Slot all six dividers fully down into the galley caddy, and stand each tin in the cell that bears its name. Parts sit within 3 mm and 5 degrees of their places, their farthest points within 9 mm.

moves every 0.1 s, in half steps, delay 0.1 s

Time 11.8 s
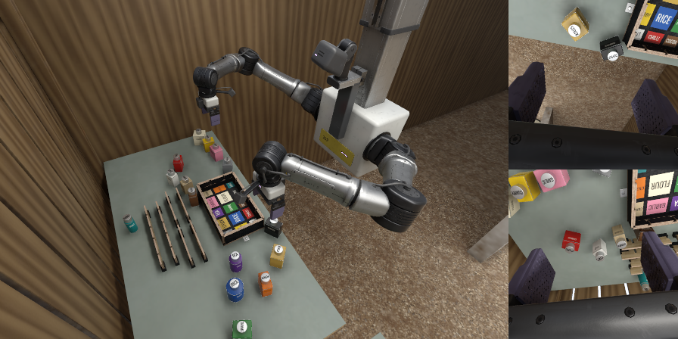C544 R451656497500600500547500412094e489623568 L507655378500600500453500588094e584623352

hold
B500500503
B500500510
B501500519
B501500530
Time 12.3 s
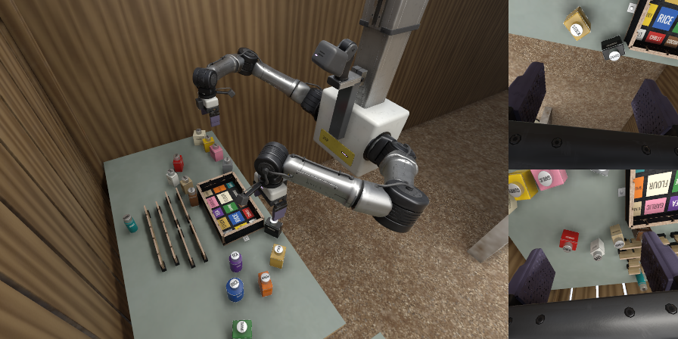C544 R451656494500600500549500413094e488623567 L509655377500600500451500587094e585623352

B501500540
B501500549
B501500556
B501500563
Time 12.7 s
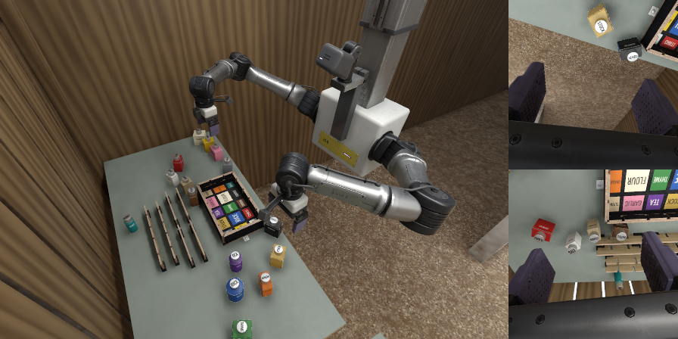C544 R451656474500600500559500419094e480623553 L523655365500600500441500580094e600623350

B502499570
B502499575
B502500579
B502500582
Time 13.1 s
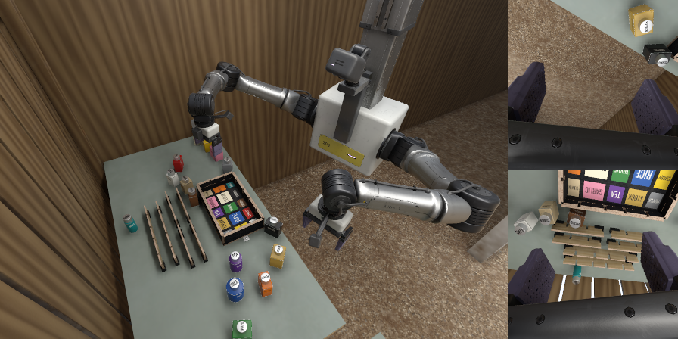C544 R456656442500600500575500433094e468623526 L549655351500600500425500566094e626623351

B502499583
B502498584
B502499582
B502499580
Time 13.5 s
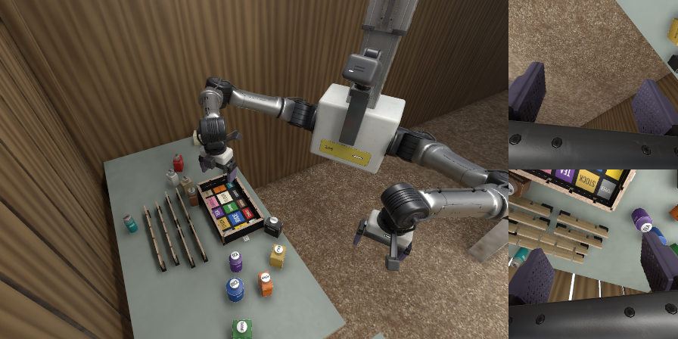C544 R470656407500600500589500454094e462623492 L583655341500600500411500546094e657623360

B502499576
B502499572
B501499566
B501499560
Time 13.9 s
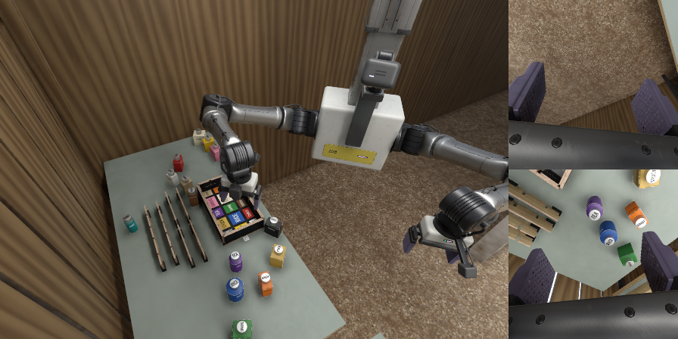C544 R490656379500600500597500474094e463623459 L614655339500600500403500526094e683623374

B501499552
B500499543
B500499533
B501500524
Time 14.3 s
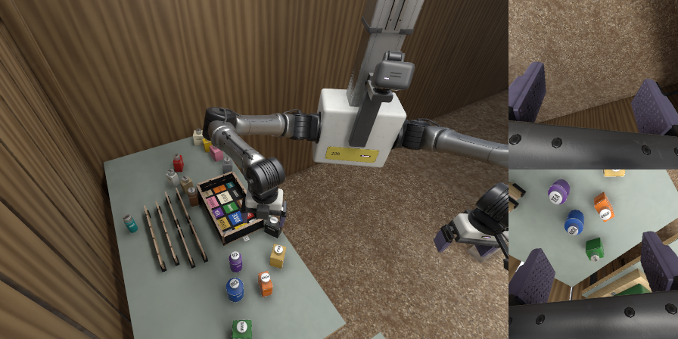C544 R506656364500600500599500488094e468623437 L635655342500600500401500512094e699623388

B501500514
hold
hold
hold
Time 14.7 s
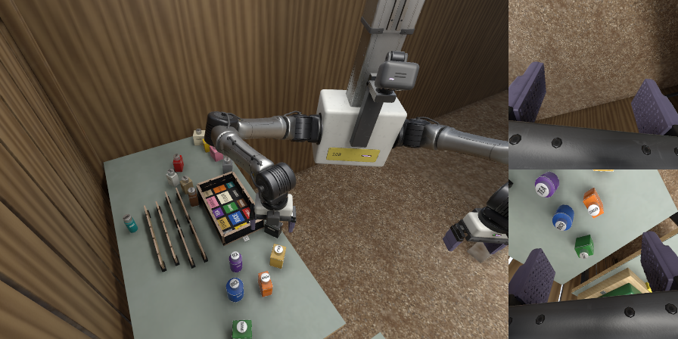C544 R510656360500600500600500492094e471623430 L639655342500600500400500508094e703623392

hold
hold
R479514509500496500460
R456528519500494500460
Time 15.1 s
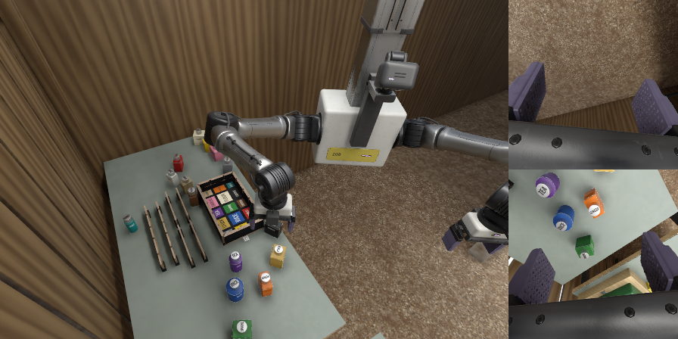C544 R510656360500600500600500492094e470623431 L639655342500600500400500508094e703623392

R432542530500490500460
R421548533500486500500
R414554537500486500460
R414554537500486500460e464536559
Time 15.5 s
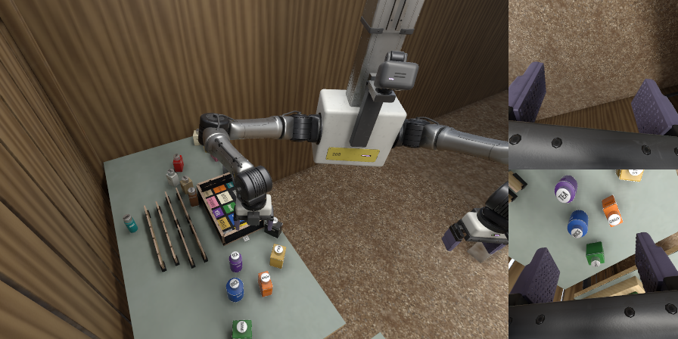C544 R495665366500600500600500500078e463630439 L639655342500600500400500508094e703623392

R412554537500486500460
R412552537500486500460
R414554537502488501468
R414554535502486501500
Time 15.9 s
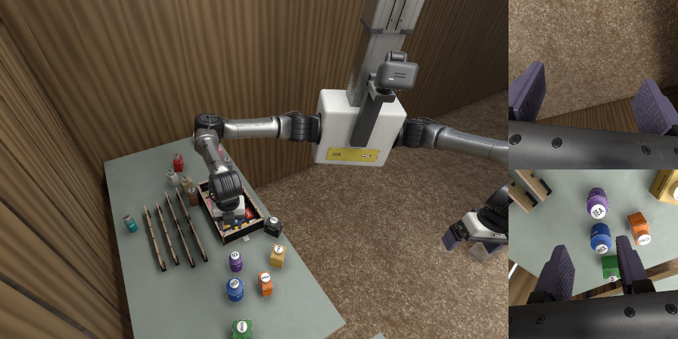C544 R476676374500600500599500510042e456639451 L639655343500600500400500508094e703623392

R414554535500486500500
R412554537499486502500
R414554537499486502500
R414554535500486500500
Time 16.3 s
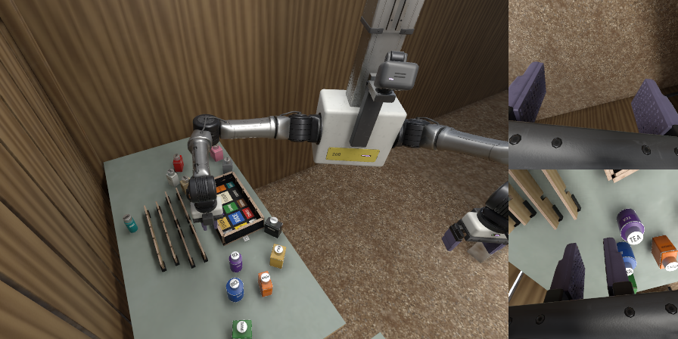C544 R458688382500600500598500520024e452647462 L639655343500600500400500508094e703623392

R414552535500488500500
R412552537500488500500
R412554537499486502500
R414554537499486502500
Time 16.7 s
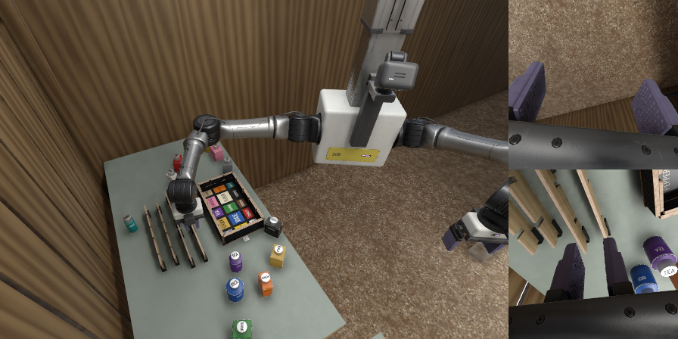C544 R440699389501600500595499530024e451652469 L639655342500600500400500508094e703623392

R416554536500486500500
R414552535500486500500
R414552535499486502500
R417550534499488502500
